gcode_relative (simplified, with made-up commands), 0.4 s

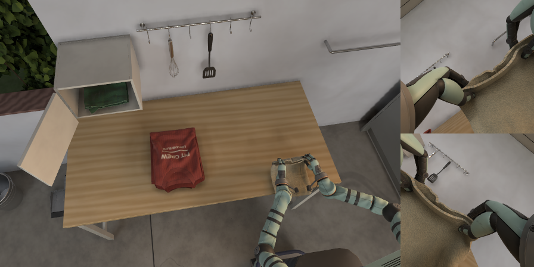R 637 -69 929, 76 22 -61, 63 1 78, 1, tips 14 33 104, 17 47 105, 5 46 104. L 636 69 928, 76 -20 -62, -63 0 -78, 0, tips 14 -35 103, 18 -47 105, 4 -47 104. Base. Camera 145 582 2335, 46 -7 -89, -15 -99 0

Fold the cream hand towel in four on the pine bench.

T1 G91 G1 X4.2 Y0.6 Z-10.0 A0.0 B-0.6 C0.0 S0.2
T2 G91 G1 X4.2 Y0.2 Z-10.5 A-0.2 B-0.8 C0.0 S0.0
